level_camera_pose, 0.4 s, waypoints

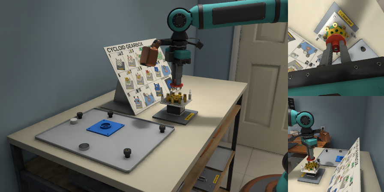R 124 251 924, 0 100 0, 41 1 -91, 19. Base. Camera 399, 0 32 95, 100 0 0
R531563481500600500541501409019 B500500500

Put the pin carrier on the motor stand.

R531565481500600501541501409000
